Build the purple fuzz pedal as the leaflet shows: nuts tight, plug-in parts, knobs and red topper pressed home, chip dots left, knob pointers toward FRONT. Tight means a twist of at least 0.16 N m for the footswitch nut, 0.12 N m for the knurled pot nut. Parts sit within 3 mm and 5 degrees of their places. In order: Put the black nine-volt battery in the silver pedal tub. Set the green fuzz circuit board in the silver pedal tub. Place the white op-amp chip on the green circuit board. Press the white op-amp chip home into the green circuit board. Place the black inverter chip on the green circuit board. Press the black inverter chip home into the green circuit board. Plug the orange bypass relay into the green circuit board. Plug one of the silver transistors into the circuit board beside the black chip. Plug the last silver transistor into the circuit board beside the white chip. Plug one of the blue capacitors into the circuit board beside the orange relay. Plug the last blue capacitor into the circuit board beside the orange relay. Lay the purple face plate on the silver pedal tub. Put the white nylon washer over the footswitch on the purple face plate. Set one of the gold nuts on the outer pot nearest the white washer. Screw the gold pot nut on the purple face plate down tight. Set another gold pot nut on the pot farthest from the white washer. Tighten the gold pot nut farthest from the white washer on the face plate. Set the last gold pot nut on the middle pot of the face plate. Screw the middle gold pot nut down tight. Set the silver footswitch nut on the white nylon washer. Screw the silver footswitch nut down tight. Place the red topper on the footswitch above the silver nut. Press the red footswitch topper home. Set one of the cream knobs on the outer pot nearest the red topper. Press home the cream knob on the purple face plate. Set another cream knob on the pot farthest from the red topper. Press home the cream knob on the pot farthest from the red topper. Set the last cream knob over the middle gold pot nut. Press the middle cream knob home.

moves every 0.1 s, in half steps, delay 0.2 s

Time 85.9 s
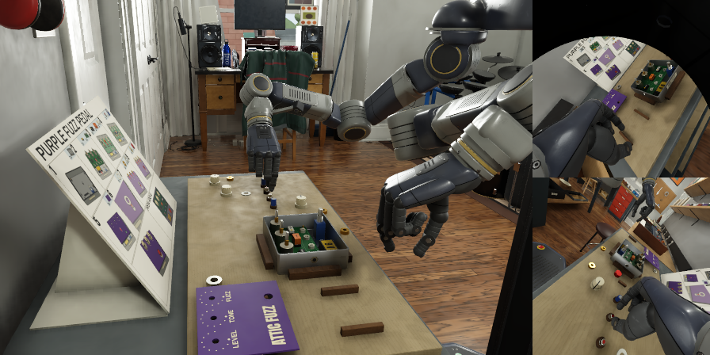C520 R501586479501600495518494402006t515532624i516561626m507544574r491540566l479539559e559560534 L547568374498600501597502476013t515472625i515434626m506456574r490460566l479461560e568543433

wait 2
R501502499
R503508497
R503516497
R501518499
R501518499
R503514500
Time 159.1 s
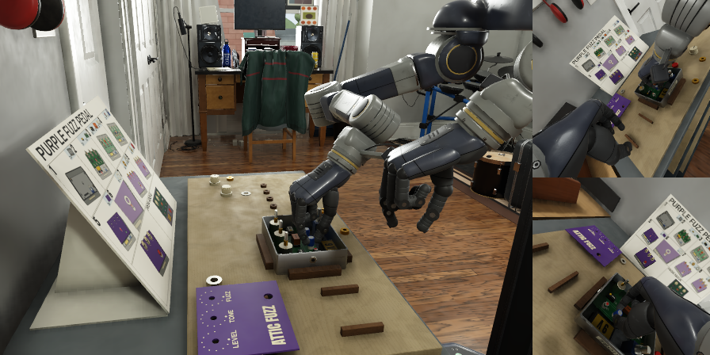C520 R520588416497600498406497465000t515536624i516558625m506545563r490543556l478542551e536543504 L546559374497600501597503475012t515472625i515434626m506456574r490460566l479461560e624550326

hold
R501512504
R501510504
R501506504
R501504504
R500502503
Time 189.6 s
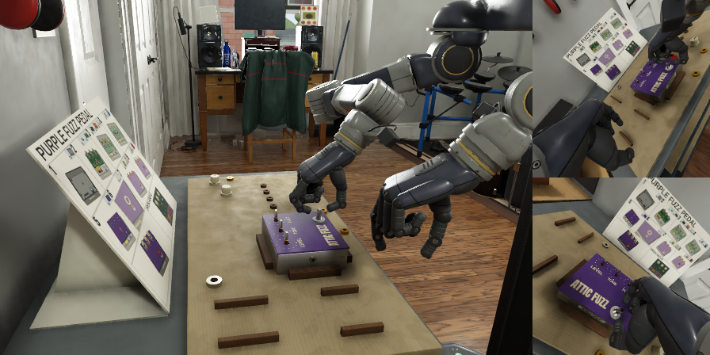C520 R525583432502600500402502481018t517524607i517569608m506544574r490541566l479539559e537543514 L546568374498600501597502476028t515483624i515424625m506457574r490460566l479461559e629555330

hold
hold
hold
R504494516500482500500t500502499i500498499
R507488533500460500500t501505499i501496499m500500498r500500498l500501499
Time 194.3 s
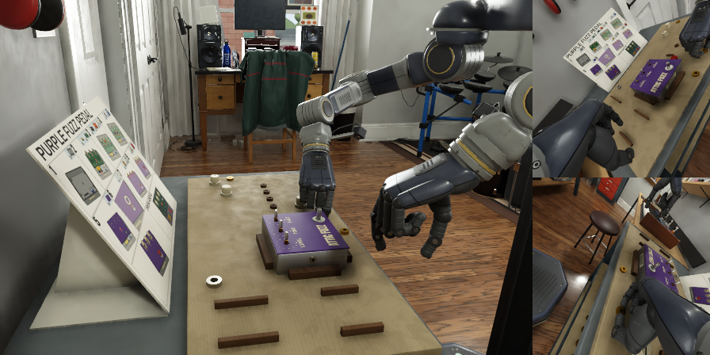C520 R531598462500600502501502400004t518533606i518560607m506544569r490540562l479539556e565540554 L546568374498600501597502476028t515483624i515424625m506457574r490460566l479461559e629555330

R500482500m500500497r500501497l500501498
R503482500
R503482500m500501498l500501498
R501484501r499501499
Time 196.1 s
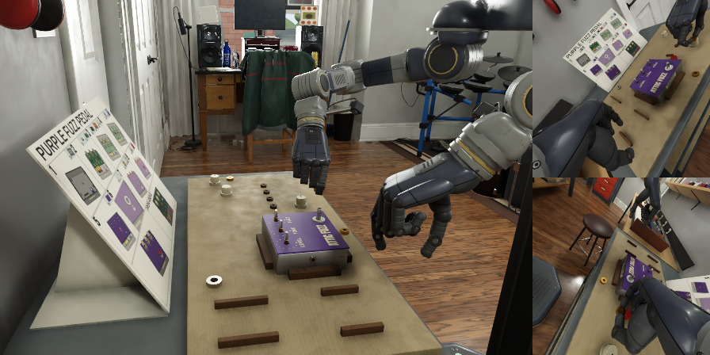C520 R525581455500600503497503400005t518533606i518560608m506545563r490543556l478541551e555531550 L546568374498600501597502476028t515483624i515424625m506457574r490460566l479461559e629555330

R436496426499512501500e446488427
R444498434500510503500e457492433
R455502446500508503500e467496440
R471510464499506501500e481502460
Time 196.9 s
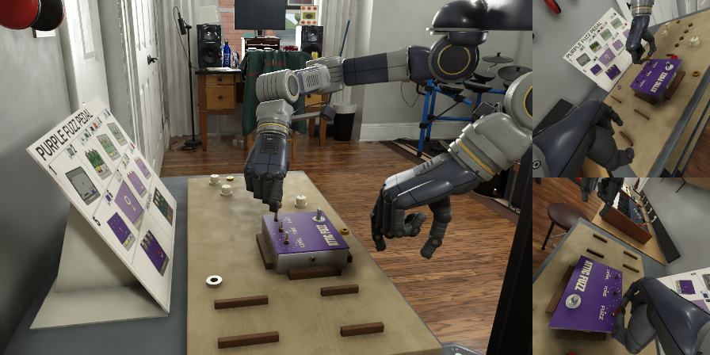C520 R503580429500600503484503401005t518533606i518560608m506545563r490543556l478541551e537528524 L546568374498600501597502476028t515483624i515424625m506457574r490460566l479461559e629555330

hold
R501500501
R503504503
R501510504
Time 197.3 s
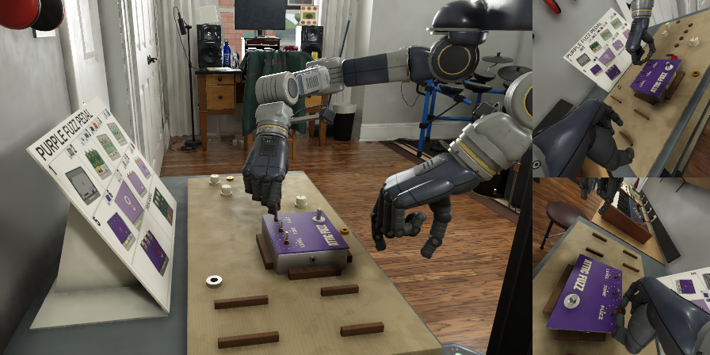C520 R503581429500600503483503401005t518533606i518560608m506545563r490543556l478541551e537529524 L546568374498600501597502476028t515483624i515424625m506457574r490460566l479461559e629555330

R503518503
R501520501
R501516501
R501512501
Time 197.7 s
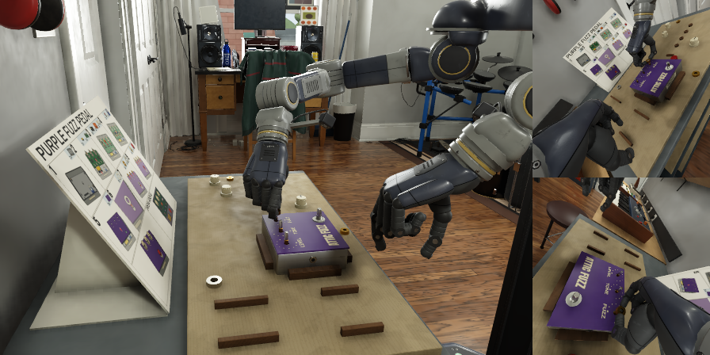C520 R503584429500600503484503401005t518533606i518560608m506545563r490543556l478541551e537530524 L546568374498600501597502476028t515483624i515424625m506457574r490460566l479461559e629555330

R501508501
R501506501
hold
hold
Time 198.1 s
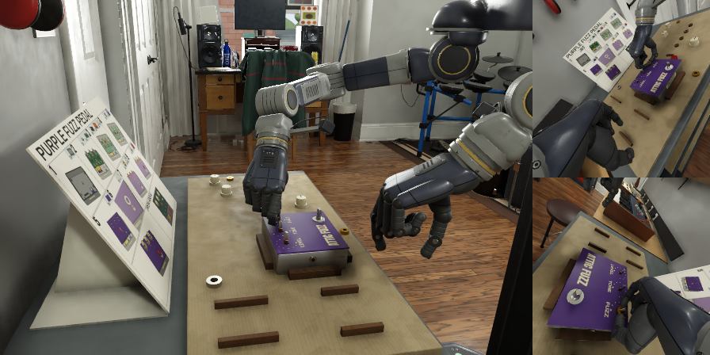C520 R503587429500600503483503401005t518533606i518560608m506545563r490543556l478541551e537532524 L546568374498600501597502476028t515483624i515424625m506457574r490460566l479461559e629555330

R503502503500532500500
R503502503500564500500
R504502504500574500500e500488506
R506502503500576500500
R503502503500580500500
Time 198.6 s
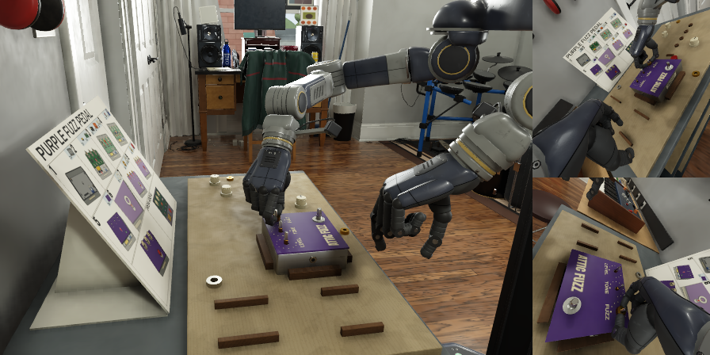C520 R503587429500600503461503408005t517533606i518560608m506545563r490543556l478541551e538530526 L546568374498600501597502476028t515483624i515424625m506457574r490460566l479461559e629555330

R503502503500586500500e485508459
R503502503500596500500
R504502501500606500500e478516421
R504502501500610500500
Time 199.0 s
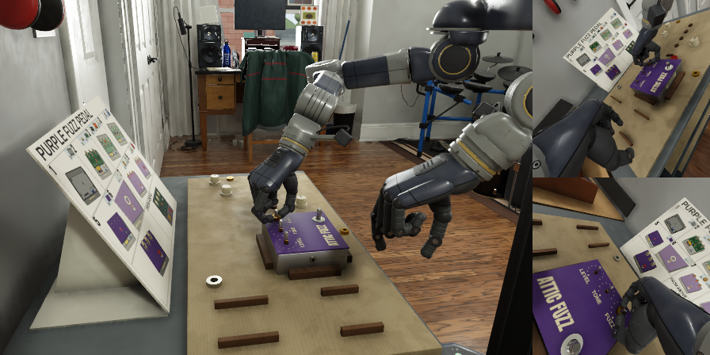C520 R503587430502600502416503446005t517533606i518560608m506545563r490543556l478541551e536531522 L546568374498600501597502476028t515483624i515424625m506457574r490460566l479461559e629555330

R504500501500608500500
R504500501500608500500e494516397
R504500501501610501500
R504502501501610501500e504498404
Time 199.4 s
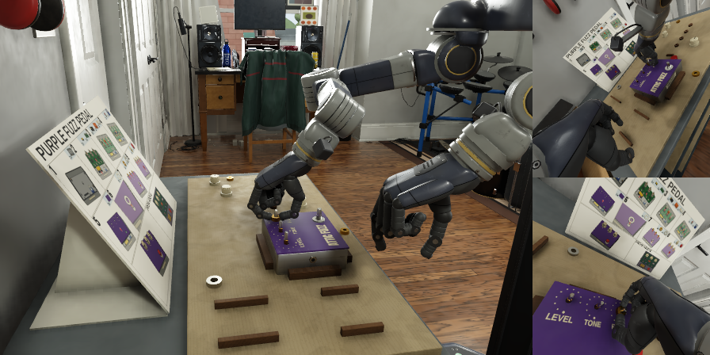C520 R504587430503600499403503522005t517533606i518560608m506545563r490543556l478541551e533535503 L546568374498600501597502476028t515483624i515424625m506457574r490460566l479461559e629555330

R504502501501588499500e502482425
R504500501501546499500
hold
hold
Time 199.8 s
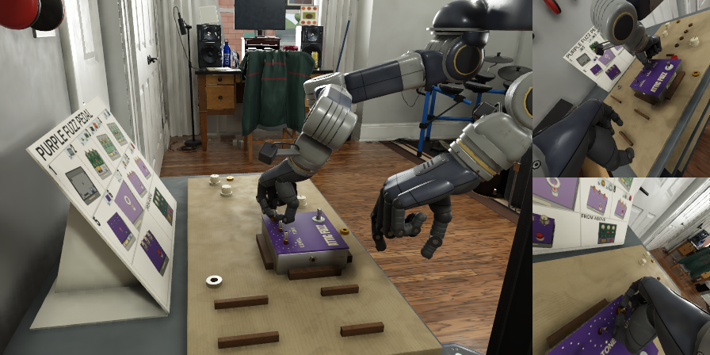C520 R504587430501600498445502583005t517533606i518560608m506545563r490543556l478541551e533535484 L546568374498600501597502476028t515483624i515424625m506457574r490460566l479461559e629555330

hold
Rt500503498i500496498
Rt500501500i500499500
Rt500498500i500501500
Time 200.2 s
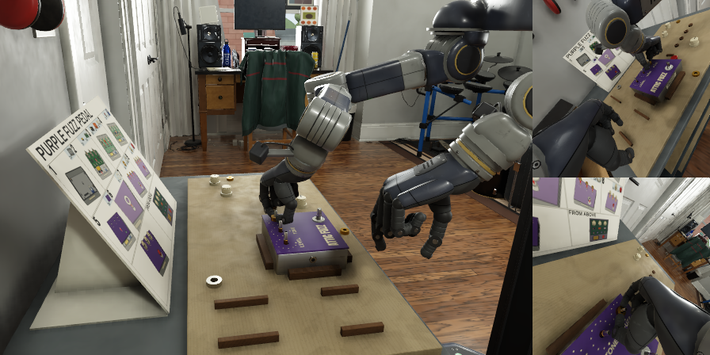C520 R504587430501600498449502586005t517533606i518560608m506545563r490543556l478541551e533534483 L546568374498600501597502476028t515483624i515424625m506457574r490460566l479461559e629555330

Ri500502500
hold
Rt500499500
R501498501499494501500e496488504
R500494503499484501500e491474514
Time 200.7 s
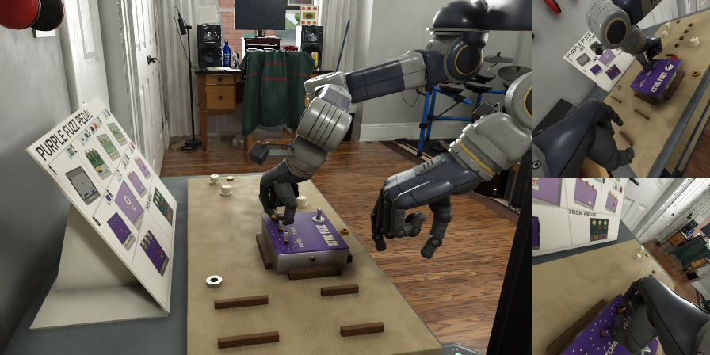C520 R505587430502600498449502586008t517531606i518562608m506545563r490543556l478541551e533534483 L546568374498600501597502476028t515483624i515424625m506457574r490460566l479461559e629555330

R500488503500462500500t500501500m500499502r500499502l500499502e488468528
R500484503500428500500i500501500m500499506r500497503e488470556
R500486503500406500500m500499508r500497504l500498505e491472579
R500492503500400500500m500499507r500499506l501499503e498482589
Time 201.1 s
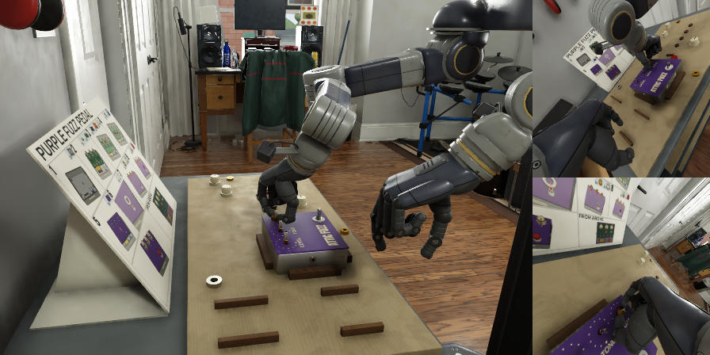C520 R504586430501600498437502578008t517530606i518562608m506544563r490543556l478541552e532530486 L546568374498600501597502476028t515483624i515424625m506457574r490460566l479461559e629556330

R499498501500398500500m500500505r500500505e506494595
R499500501500398500500m500501503r500499503l501500502
R500498500499398499500m500501502r500500502l500500502e519492594
R500498500499398499500r500500502
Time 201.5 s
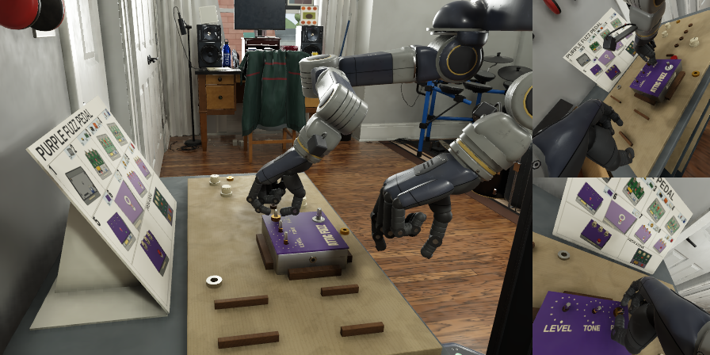C520 R504584430502600500401502514007t517531606i518563608m506543572r490540563l479539556e531526505 L546568374498600501597502476028t515483624i515424625m506457574r490460566l479461559e629556330

R500498500499402501500l500500502e520484567
R500498500499414501500
R499498501499422499500
R497498500499426499500
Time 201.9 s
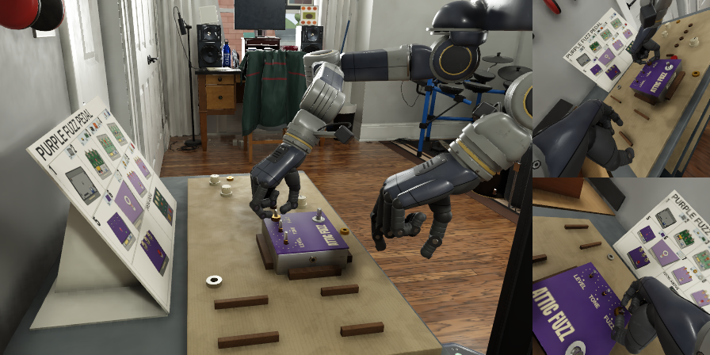C520 R504584430502600502419503442008t517531606i518563608m506544574r490540565l478539558e535523522 L546568374498600501597502476028t515483624i515424625m506457574r490460566l479461559e629556330

R499498499499426501500
R501498499499430501500
R503498500499454499500
R503500500500482500500
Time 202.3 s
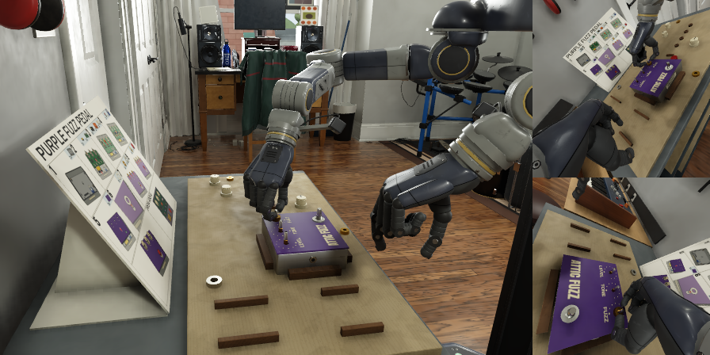C520 R503584429500600503464503407008t517531606i518563608m506544574r490540566l478539559e537525526 L546568374498600501597502476028t515483624i515424625m506457574r490460566l479461559e629556330

R501500501
hold
R501498501500500500500t500503500i500497500
R501500501t501505498i501495498
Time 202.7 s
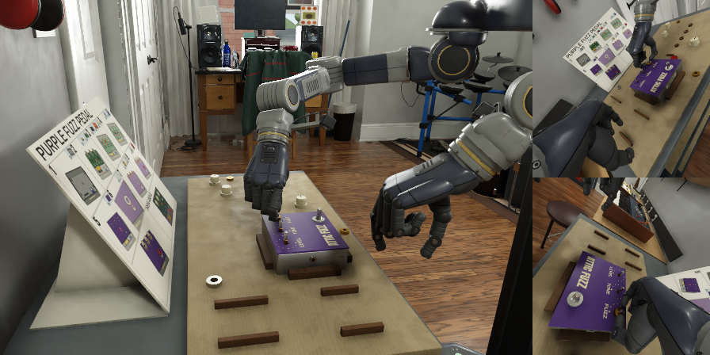C520 R503584429500600503484502401008t517531606i518563608m506544574r490540566l478539559e537528525 L546568374498600501597502476028t515483624i515424625m506457574r490460566l479461559e629556330

R499502501t500502500i500498500
Rt501504498i501495498
R501500501t501512494i502488494m500500497r500500497l501500498
Rt500499500i500499500m500500501r500500501l501500500
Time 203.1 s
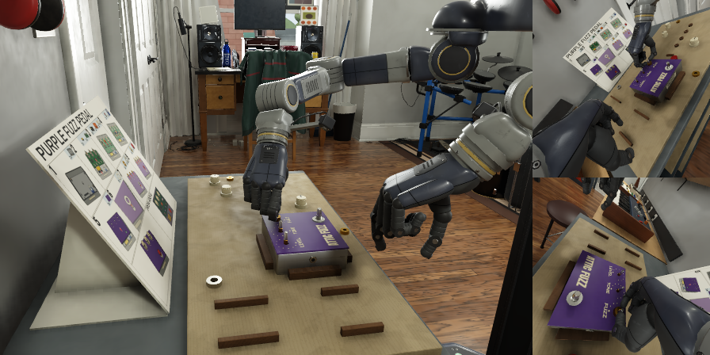C520 R503585429500600503484503401002t518535605i518560607m506544574r490540566l478539559e537528525 L546568374498600501597502476028t515483624i515424625m506457574r490460566l479461559e629556330

Rt499497502i499504502m500500501r500500501l500500501
R503500500500504500500t499496503i499504503
R501504501500528500500e499482504
R503508503500554500500t500499501e500478508
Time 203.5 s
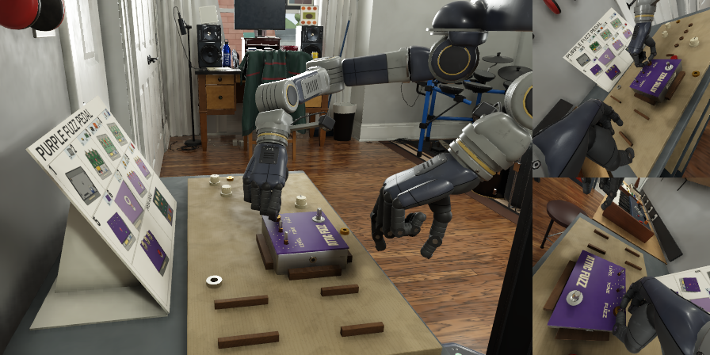C520 R503585429500600503483502401000t518536605i519558607m506544574r490540566l479539559e537528525 L546568374498600501597502476028t515483624i515424625m506457574r490460566l479461559e629556330

R503512506500568500500e499484501
R503512506501572499500t501500500e496492493
R501512504501574499500e490496479
R501510504501578501500e488508467
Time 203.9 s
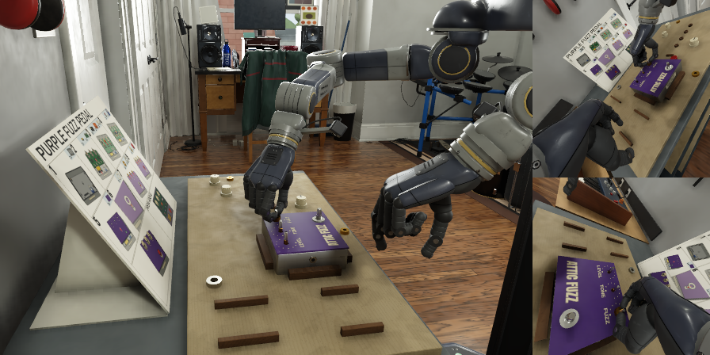C520 R503585429501600502446502416001t517535606i519558607m506544574r490540566l478539559e537524526 L546568374498600501597502476028t515483624i515424625m506457574r490460566l479461559e629555330

R503510506503590500500e484518449
R503510506501602499500t502499502i499502503e480522428
R503510503500608500500i499503503e480522411
R503510503501608501500i499503504e484522401
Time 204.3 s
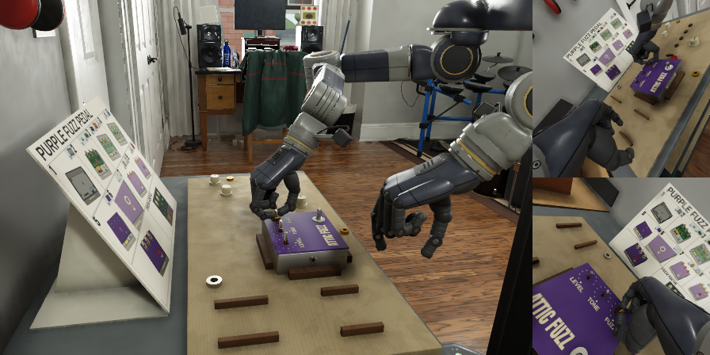C520 R503586430503600501407503464001t517535605i519558606m506544574r490540566l478539559e534525519 L546568374498600501597502476028t515483624i515424625m506457574r490460566l479461559e629555330

R503510503503608500500i499504504e491522397
R504510501501610499500e500526397
R506508503501610499500e505520402
R506504503503592497500t502499502i498505504e504488418
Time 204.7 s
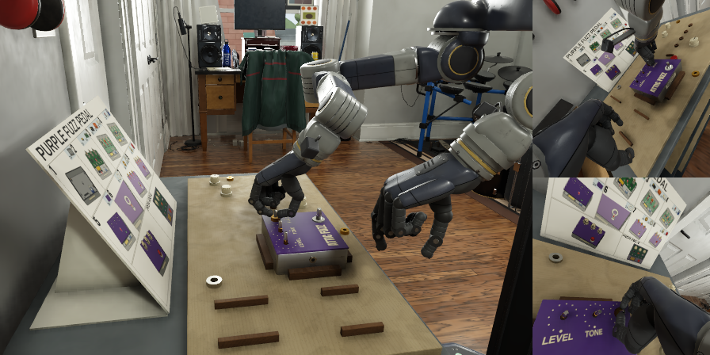C520 R504585430502600498410502543001t517535606i519557607m506544574r490540566l478539559e531529500 L546568374498600501597502476028t515483624i515424625m506457574r490460566l479461559e629555330

R504498501501518499500i498506504e493450479
R500494503501438499500t501499502e488446545
R500494506501400499500t499500500
R501496504501392499500i500499499
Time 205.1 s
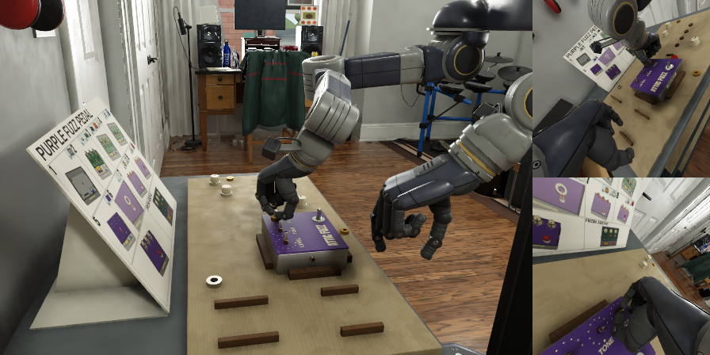C520 R504585429501600498430502572003t519534607i518560609m507544574r490540566l478539559e531525486 L546568374498600501597502476028t515483624i515424625m506457574r490460566l479461559e629556330

R501498501499392499500t499501499i501497498
R500498500499394499500i501497497e514488601
R500498500500396500500
R501500501500398500500i500499499e522488579
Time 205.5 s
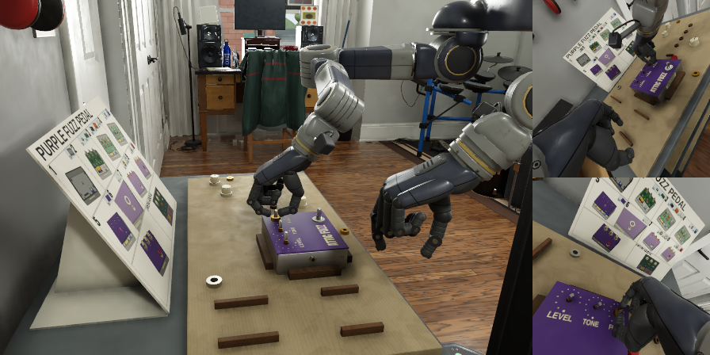C520 R504584430503600500400503499003t518535607i518561609m507544574r490540566l478539560e530521505 L546568374498600501597502476028t515483624i515424625m506457574r490460566l479461559e629556330

R500500503499410499500
R499498501497422500500e515492541
R499498499497428500500
R499500499499430499500
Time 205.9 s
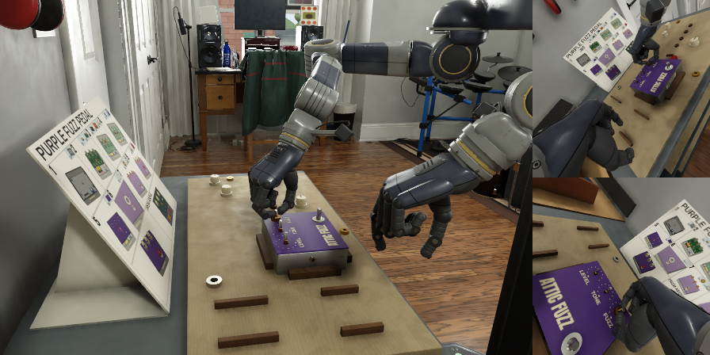C520 R504585430502600503426504433002t518535607i518560608m507544574r490540566l478539560e534518522 L546568374498600501597502476028t515483624i515424625m506457574r490460566l479461559e630555330

R499502499499432499500
R500504500499434501500
R501506501499476501500
R503508503500530500500e497472500
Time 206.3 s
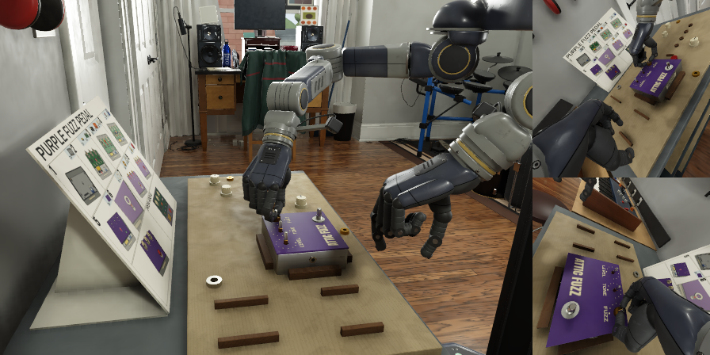C520 R503585429501600503469503405002t518535607i518560608m507544574r490540566l478539560e536521525 L546568374498600501597502476028t515483624i515424625m506457574r490460566l479461559e629555330

R504510504501558501500e493438496
R504512504501564501500t501500499i500499500e490448484
R504510504501564499500t501503498i500496499m500500498r500501498l501500498e490476479
R504510504501566499500t502506497i501494498m500500497r500500497e489492472
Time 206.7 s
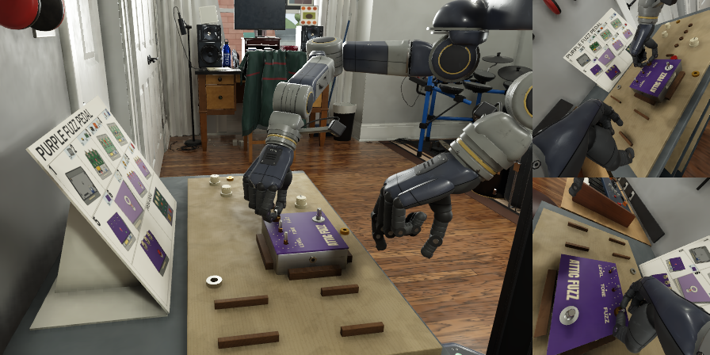C520 R503585429501600502450502413001t517536606i518559607m507544574r490540566l478539560e535517525 L546568374498600501597502476028t515483624i515424625m506457574r490460566l479461559e629555330

R503508506501570501500t502507497i501493498m500500497r500500497l501500497e486504466
R504506504501582501500t502506498i501496499m500500497r500500497e482512450
R503506503501596501500t501504500i500498501m500500497r500500497l500500498
R503506503501604501500t501502500i500499501m500500497r500500497l500500498e480520411
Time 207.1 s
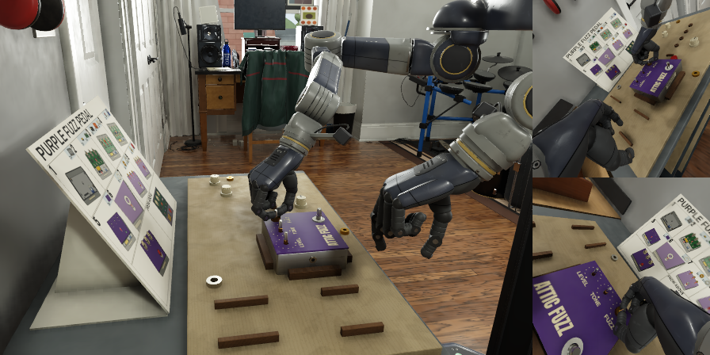C520 R503586430503600501414503449000t517537604i519555604m507544571r490540563l479539557e534513520 L546568374498600501597502476028t515483624i515424625m506457574r490460566l479461559e629555330

R503506503501608501500t501501501i499500502m500500497r500500497l500500498
R503506503501608501500t502500501i500501502m500500497l500501498e491526399
R504506501501608501500t502500501i499502502r499501499
R504504501501608501500t502499501i499503502m500500501r499502500l500501500e505530405
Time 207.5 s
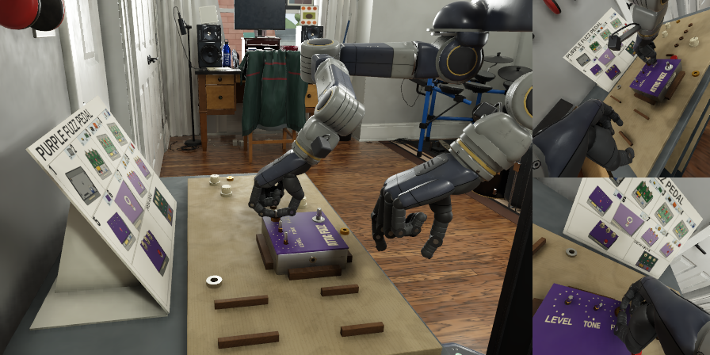C520 R504586430503600499403503524000t516537604i519555605m507544567r491540559l479539554e530517504 L546568374498600501597502476028t515483624i515424625m506457574r490460566l479461559e629556329

R503502500501594501500m500500503r500501502l500500502
R501496501501520501500m500500503
R500490503501438501500m500500503r500500503l501499502e494478545
R499490504499400501500l501499502e492462578
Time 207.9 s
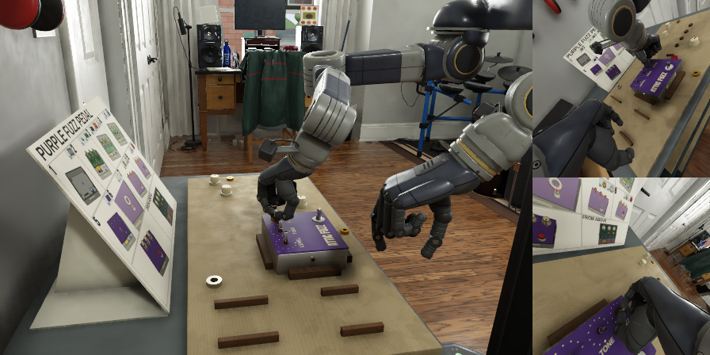C520 R504586429502600498440503580000t517537605i519556605m507544568r490541560l478540555e531523485 L546568374498600501597502476028t515483624i515424625m506457574r490460566l479461559e629555330

R499494504500394500500t500499501i500502501m500500502r500500502l500500502e499480593
R500496503500394500500m500500502r500500502l500500502
R500496500499392501500m500500502r500500502l500500502e514488601
R500498500499394501500m499500504r500500502
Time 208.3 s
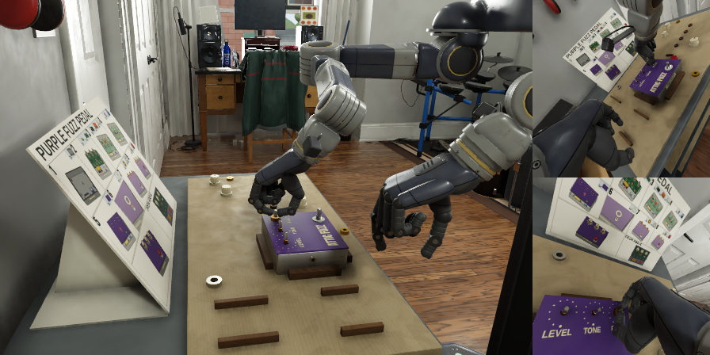C520 R504585430503600500402503520001t518535606i518559607m507544570r490541563l479540557e530518499 L546568374498600501597502475028t515483624i515424625m506457574r490460566l479461559e629556329

R500498500500398500500l500500501e520484578
R500498500500410500500m500500502r500499501
R497498500497424500500r500499501
R497498500497430500500
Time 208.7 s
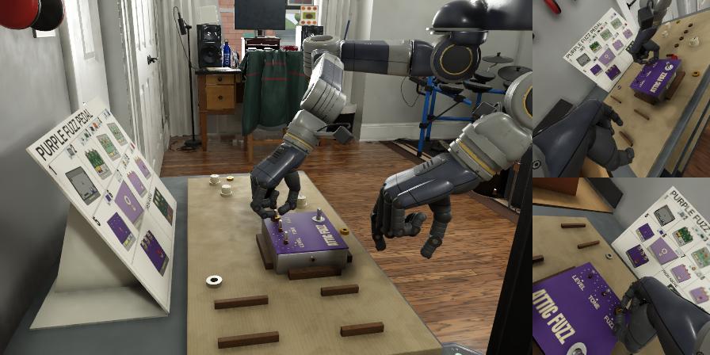C520 R504585430503600503417504445002t518535606i519560608m506543574r490541565l478540559e533516519 L546568374498600501597502476028t515483624i515424625m506457574r490460566l479461559e629556330

R500500500499432501500
R500502500499432501500
R500504500500434500500
R501506501500466500500e499520493
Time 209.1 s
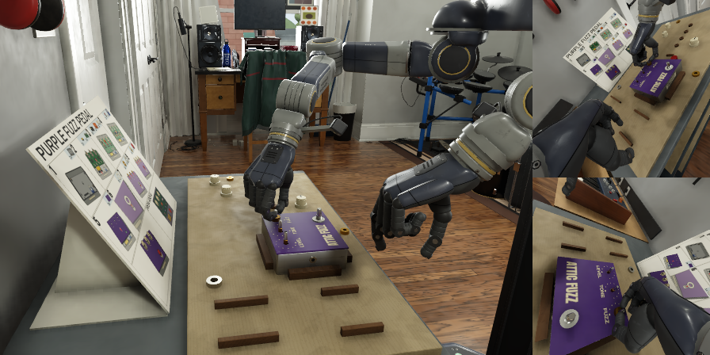C520 R503585429501600503456503410002t518535606i519560608m506543574r490540566l478540559e536517525 L546568374498600501597502476028t515483624i515424625m506457574r490460566l479461559e629556330

R503506500500518500500
R503508503501552501500e493442493
R504510504500564500500i499500501e492438483
R504510504500566500500t500499501i499501502e492462477
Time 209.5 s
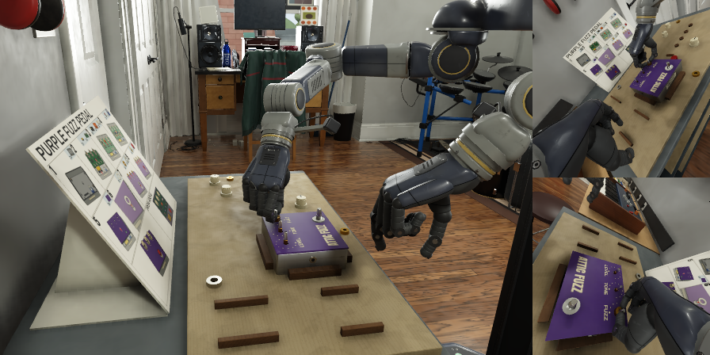C520 R503585429501600503464503407001t517535606i519559607m506543574r490540566l478540559e536520525 L546568374498600501597502476028t515483624i515424625m506457574r490460566l479461559e629555330

R504510504500566500500t501501500i500499501m500500499e492484477
R503510506500566500500t501504499i500497500m500500497r500500497l501500498
R503510506503578500500t502505498i501496499
R504508504503592500500m500500497r500500497l501500497e480518433
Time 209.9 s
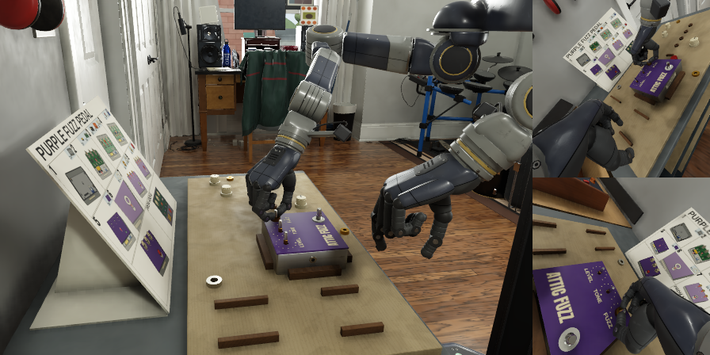C520 R503586429502600501424502434000t517536605i519558606m507543574r490540566l478540559e534510521 L546568374498600501597502476028t515483624i515424625m506457574r490460566l479461559e629556330

R504508504501602501500t501503499i500498500m500500497r500500497e480518419
R504508501501606501500t501502500i499499501m500500497r500500497l500500498e483520405
R504506501501608501500t501501501i499501502m500500497r500500497l500500498e488524399
R504506501501608501500t501500501i499502502m500500497l500500498
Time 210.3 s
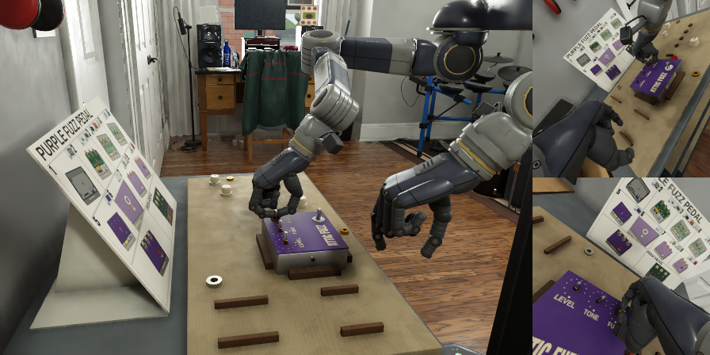C520 R504586430503600500400503498000t516537604i519555604m507543570r490540562l479540556e531513509 L546568374498600501597502476028t515483624i515424625m506457574r490460566l479461559e629556330

R504504501501608501500m500501498r500501499l500501499e503532405
R504502501501606501500t502499501m500501500r499502500l500501500 Le504494501
R503496503501544501500i499503503m500500502r499501501l500500501
R500490503500458500500t501499501m500499503r500500502l500499502
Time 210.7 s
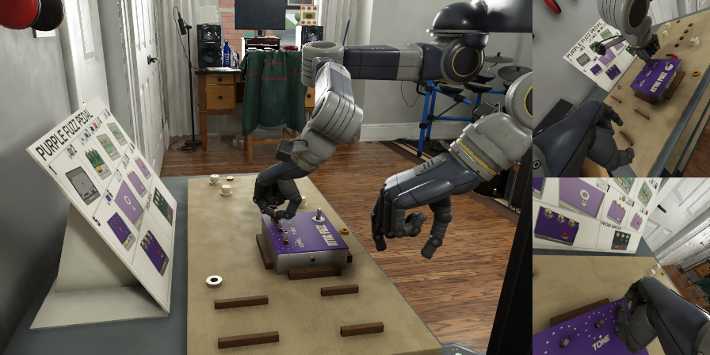C520 R504586430502600498429503571000t516537604i519556605m507544566r490540559l479540554e530518490 L546568374498600501597502476028t515483624i515424625m506457574r490460566l479461559e629556329

R499490504500408500500t500498501i499503502m500499506r500499505l501499505
R499494504500394500500
R500496503499392501500t500499501m499500504r500500504l500499503
R500498500499394501500e510484596
